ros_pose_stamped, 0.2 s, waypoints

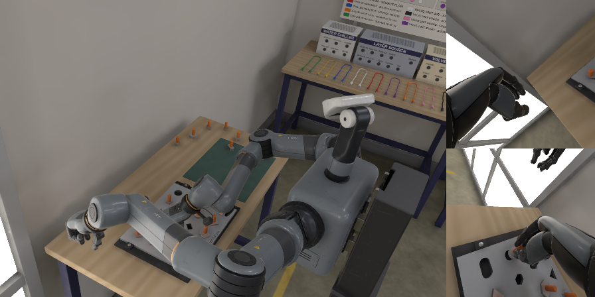R 428 236 66, 1 0 -100, 72 69 0, 4, tips 17 36 123, 24 57 125, 6 57 124, -14 42 56. L 522 456 187, 0 0 -100, -100 0 0, 23, tips 17 -27 124, 25 -66 125, 6 -66 124, -13 -40 66. Base. Camera -109 901 1043, 41 -71 -58, -82 -56 10
right_pose: {position: {x: 0.4279, y: 0.2359, z: 0.0664}, orientation: {x: 0.394, y: 0.919, z: 0.000, w: 0.005}}
right_gripper: {position: 0.0039}
right_thumb: {thumb_x: 0.0166, thumb_y: 0.0364, thumb_z: 0.1233}
right_index: {index_x: 0.0244, index_y: 0.0570, index_z: 0.1247}
right_middle: {middle_x: 0.0056, middle_y: 0.0566, middle_z: 0.1236}
right_ring: {ring_x: -0.0135, ring_y: 0.0424, ring_z: 0.0562}
left_pose: {position: {x: 0.5221, y: 0.4564, z: 0.1871}, orientation: {x: -0.707, y: 0.707, z: 0.001, w: 0.002}}
left_gripper: {position: 0.0225}
left_thumb: {thumb_x: 0.0168, thumb_y: -0.0270, thumb_z: 0.1237}
left_index: {index_x: 0.0252, index_y: -0.0659, index_z: 0.1246}
left_middle: {middle_x: 0.0056, middle_y: -0.0661, middle_z: 0.1242}
left_ring: {ring_x: -0.0131, ring_y: -0.0403, ring_z: 0.0665}
base: {forward: 0.0000, left: 0.0000, turn_left: 0.000}

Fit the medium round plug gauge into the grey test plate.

right_pose: {position: {x: 0.4279, y: 0.2358, z: 0.0642}, orientation: {x: 0.394, y: 0.919, z: 0.006, w: 0.002}}
right_gripper: {position: 0.0000}
right_thumb: {thumb_x: 0.0175, thumb_y: 0.0453, thumb_z: 0.1208}
right_index: {index_x: 0.0234, index_y: 0.0501, index_z: 0.1221}
right_middle: {middle_x: 0.0056, middle_y: 0.0538, middle_z: 0.1226}
right_ring: {ring_x: -0.0134, ring_y: 0.0424, ring_z: 0.0561}
left_pose: {position: {x: 0.5221, y: 0.4562, z: 0.1872}, orientation: {x: -0.707, y: 0.707, z: 0.001, w: 0.002}}
left_thumb: {thumb_x: 0.0169, thumb_y: -0.0269, thumb_z: 0.1238}
left_index: {index_x: 0.0248, index_y: -0.0662, index_z: 0.1253}
left_ring: {ring_x: -0.0134, ring_y: -0.0407, ring_z: 0.0660}
